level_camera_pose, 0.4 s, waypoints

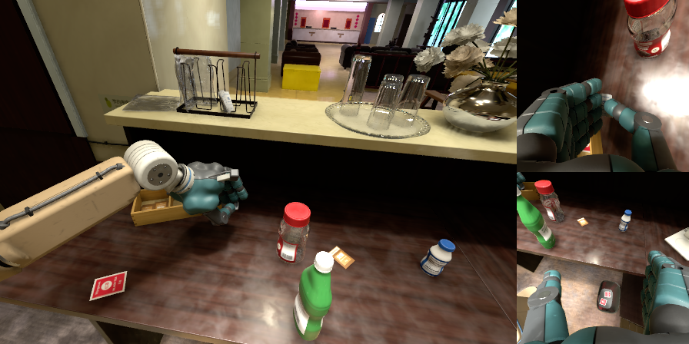R 373 367 19, 2 66 75, 100 -6 3, 156, tips 0 -96 181, 43 93 184, 14 93 184, -14 93 184, -43 93 184. L -69 428 482, 44 75 49, 11 50 -86, 3, tips 0 16 179, 43 -12 183, 14 -12 183, -14 -12 183, -43 -12 183. Camera 1317, 2 56 83, 100 -3 0
R593592255502566575600494503156t500500500i500500500m500500500r500500500l500500500 L483607370544575549511550414003t500500500i500500500m500500500r500500500l500500500

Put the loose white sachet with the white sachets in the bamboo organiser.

L478611396543569558526552419001t500499500
